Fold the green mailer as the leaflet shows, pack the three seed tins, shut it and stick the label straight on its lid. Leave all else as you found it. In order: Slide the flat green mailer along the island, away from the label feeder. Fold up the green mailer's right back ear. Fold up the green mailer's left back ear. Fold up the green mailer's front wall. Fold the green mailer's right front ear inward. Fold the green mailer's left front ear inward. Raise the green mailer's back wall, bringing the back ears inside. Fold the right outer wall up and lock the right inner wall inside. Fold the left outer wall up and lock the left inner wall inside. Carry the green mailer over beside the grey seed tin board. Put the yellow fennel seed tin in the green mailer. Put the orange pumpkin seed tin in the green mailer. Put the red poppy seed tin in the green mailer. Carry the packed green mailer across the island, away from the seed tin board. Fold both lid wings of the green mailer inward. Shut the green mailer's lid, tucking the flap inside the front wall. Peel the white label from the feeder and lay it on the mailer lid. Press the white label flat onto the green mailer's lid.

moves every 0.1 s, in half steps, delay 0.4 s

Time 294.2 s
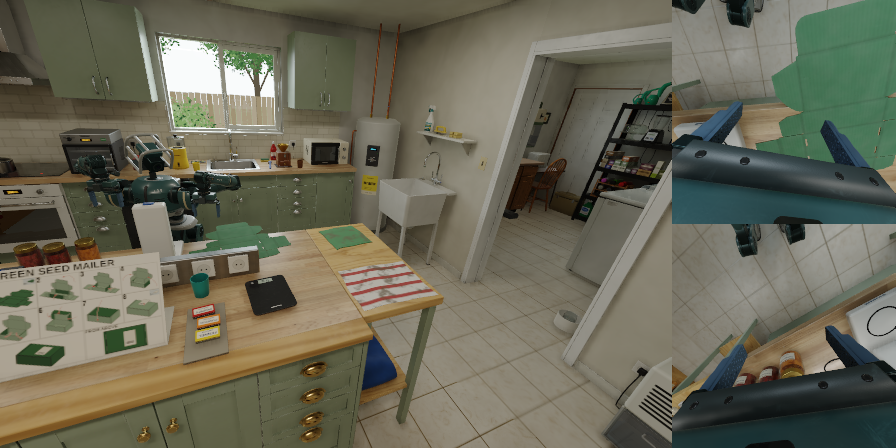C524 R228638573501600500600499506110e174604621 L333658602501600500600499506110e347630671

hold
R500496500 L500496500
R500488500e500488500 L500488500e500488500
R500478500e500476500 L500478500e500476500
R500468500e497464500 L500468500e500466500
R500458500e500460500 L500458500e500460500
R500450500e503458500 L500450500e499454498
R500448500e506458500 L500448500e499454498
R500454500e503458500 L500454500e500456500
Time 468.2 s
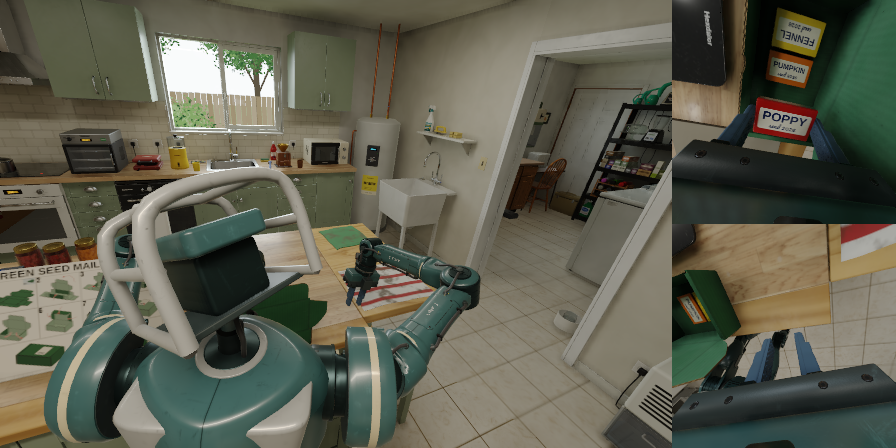C524 R524659441481598492591521535030e578596385 L447668424501600497537497407074e377596400

L500556500
L502536499
L500522500
L500512500500500500511
L500506500
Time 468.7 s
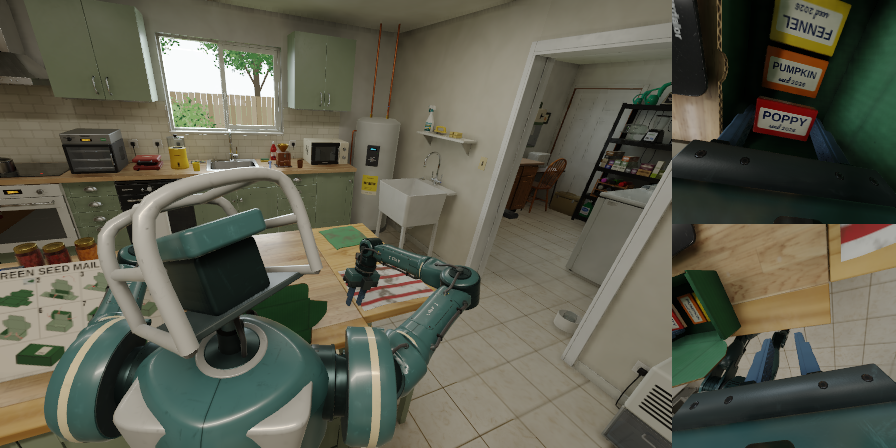C524 R524659441481598492591521535030e578596385 L447686424501600497537496407074e379605402

hold
hold
L498494501
L500460500
L500422500
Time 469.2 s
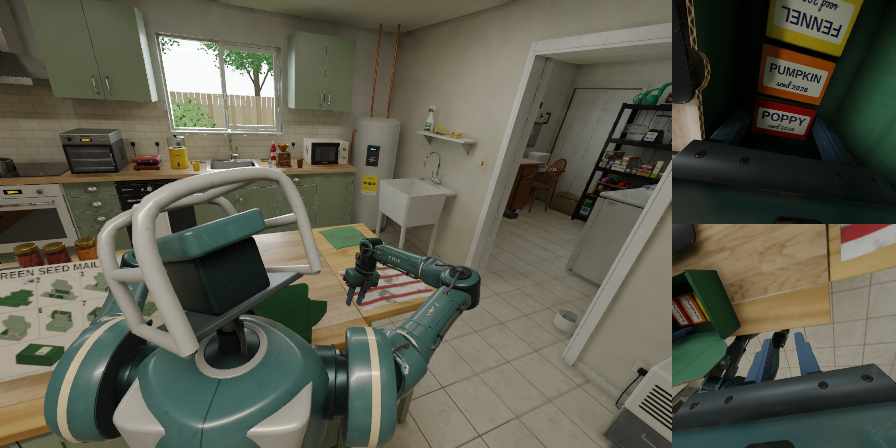C524 R524658441481598492591521535030e578596385 L447689424501600497537497407085e379607403

L494396502e483442486
L481390503e475442479
L452398496e453450466
R490500501502500499503 L422412488502494499500e428460449
R450504500503500495500 L404424489512470492500e403470425
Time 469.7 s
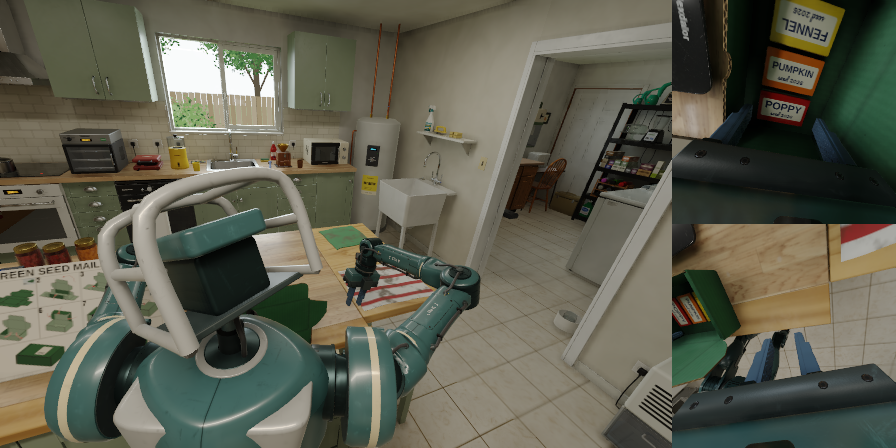C524 R524659441481598492591521535030e578596385 L446674424501600497537497407085e377599401

R405508499504498489500 L401432497522442486500
R377512500504498486500 L404428513530426483500
R374512499505500488500 L411426528530422483500
R379514500505500488500 L424424541533418483500
R395518500505498488500e403488546 L434428546533418483500
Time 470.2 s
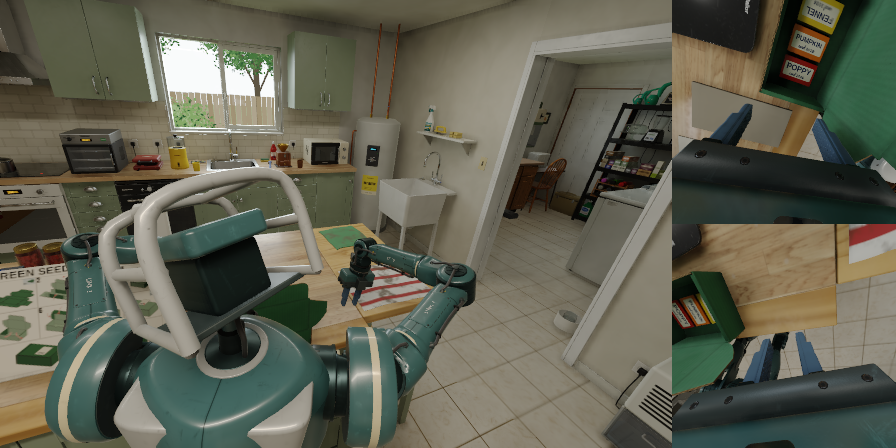C524 R510660441486599494592515536033e573594390 L423649423508599510563503422085e356589384

R422528501505498488500 L439432546533418483500
R453532500507500489500 L447442540530426483500e490488472
R480524501505500493500 L471464525519454489500
L492488509
L498500501
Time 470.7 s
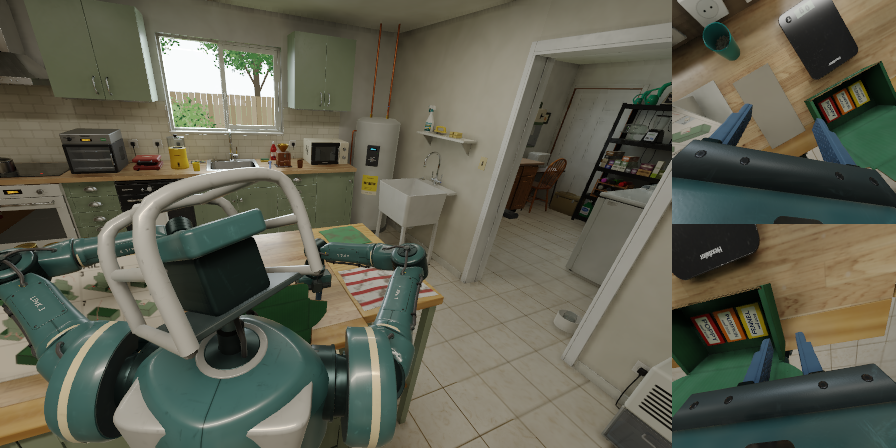C524 R483665440498600498593502537033e548592404 L404629434503589545599503488085e342589366

hold
hold
hold
R500500500 L503502500500498500500
hold
hold
